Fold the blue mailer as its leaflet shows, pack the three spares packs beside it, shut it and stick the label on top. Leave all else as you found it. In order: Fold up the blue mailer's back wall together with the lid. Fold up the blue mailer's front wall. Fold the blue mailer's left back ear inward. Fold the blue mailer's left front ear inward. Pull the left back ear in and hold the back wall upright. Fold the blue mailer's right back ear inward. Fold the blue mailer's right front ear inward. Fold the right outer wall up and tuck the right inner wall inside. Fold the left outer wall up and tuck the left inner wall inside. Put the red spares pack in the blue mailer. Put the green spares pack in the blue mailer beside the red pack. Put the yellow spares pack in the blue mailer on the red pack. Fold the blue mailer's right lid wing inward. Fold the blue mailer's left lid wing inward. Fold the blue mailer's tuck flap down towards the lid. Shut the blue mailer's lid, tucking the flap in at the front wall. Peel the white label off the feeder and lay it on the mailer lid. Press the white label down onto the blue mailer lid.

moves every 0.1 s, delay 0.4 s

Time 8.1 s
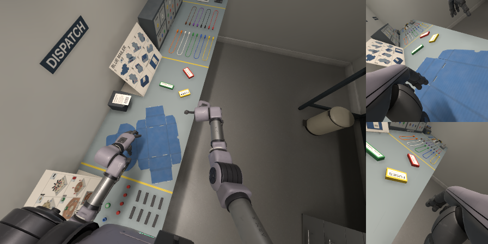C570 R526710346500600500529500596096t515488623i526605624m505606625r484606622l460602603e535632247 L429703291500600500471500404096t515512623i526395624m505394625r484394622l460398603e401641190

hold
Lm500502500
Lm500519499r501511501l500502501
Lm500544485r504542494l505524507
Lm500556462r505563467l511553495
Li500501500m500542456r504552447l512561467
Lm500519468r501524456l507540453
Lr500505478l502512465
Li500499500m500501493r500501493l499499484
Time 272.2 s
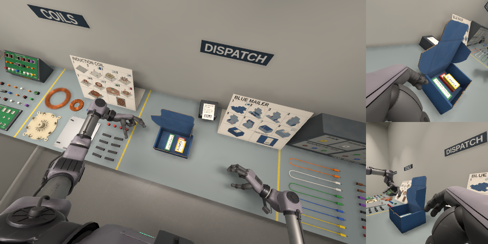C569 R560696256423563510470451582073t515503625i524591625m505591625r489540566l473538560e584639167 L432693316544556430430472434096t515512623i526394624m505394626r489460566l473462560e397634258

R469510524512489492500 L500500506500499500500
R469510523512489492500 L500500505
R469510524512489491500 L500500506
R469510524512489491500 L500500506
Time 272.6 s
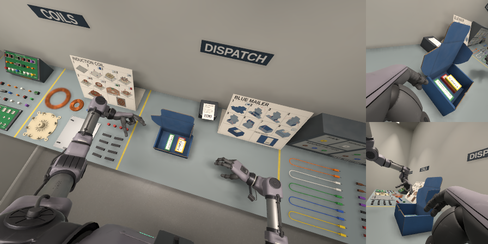C569 R549700266429570511454443568073t515503625i524591625m505591625r489540566l473538560e571647179 L432693318544556430430472434096t515512623i526394624m505394626r489460566l473462560e399634261

R470510523512490492500 L500500506
R470511523512490492500 L500500506
R474512520510491492500 L499500506
R478513517508492494500 L501500507
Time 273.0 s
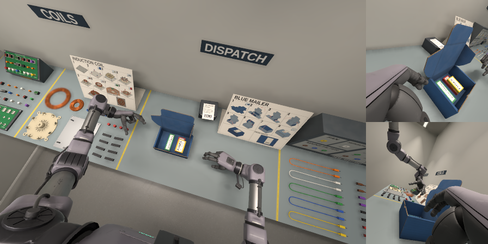C569 R536705276436576513437439548073t515503625i524591625m505591625r489540566l473538560e557652193 L432693321545556430431472433096t515512623i526394624m505394626r489460566l473462560e401633263

R488515509505496496500 L506502514
R497518503 L513504522
R501519500500500500500 L521506525
R501518500 L527505522501500500500
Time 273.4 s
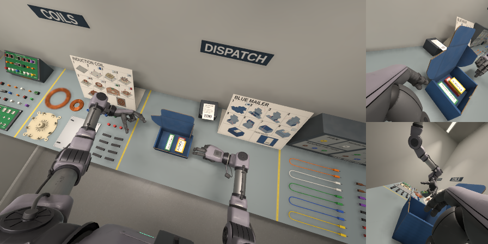C569 R524710285443580517425440528073t515503625i524591625m505591625r489540566l473538560e548652206 L432693323544556430431472433096t515512623i526394624m505394626r489460566l473462560e403633267

R500512500 L530503507
Ri500496500m500495501 L528501492
R497507499i499493501m500492502 L516500489
Ri499492501m500491502
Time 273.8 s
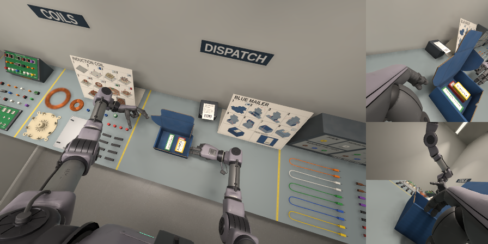C569 R522717287443580518424440524075t515503625i525592625m505593625r489540566l473538560e549651211 L438695332545556430431472433096t515512623i526394624m505394626r489460566l473462560e414629279

Ri499491501m500490502
Ri499491501m500489502
Ri499490501m500488502 L499499500
Ri499490501m500488502
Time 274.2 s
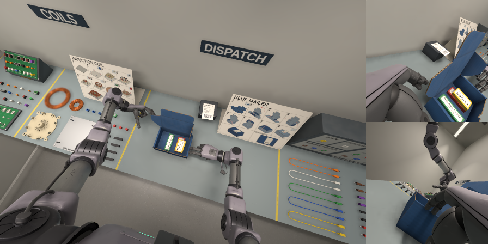C569 R522718287441579519425438523078t515503625i525595625m505596624r489540566l473538560e549651212 L448695331545557431431473433096t515512623i526394624m505394626r489460566l473462560e415634273

Ri499489501m500487502 L497499492499497499500
Ri499489501m500487502 L493499477499491496500
Ri499489501m500486501 L492499466498486494500
Rm500485501 L496498466498484493500
Ri499489500 L502499469498484492500
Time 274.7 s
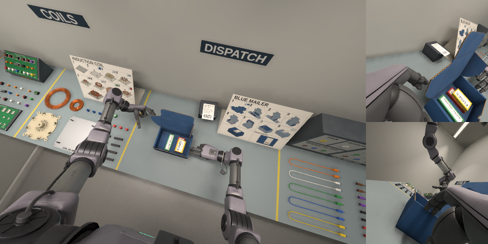C569 R522718287441578519425438523077t515503625i525594625m505595625r489540566l473538560e550651211 L448695330545556431431473433096t515512623i526394624m505394626r489460567l473462560e414635271

Rm500485500 L506500470498484491500
Rm500485500 L510501473499483491500i500502501
Rm500484500 L515502476499483491500
Ri499490501 L519502478500484491500
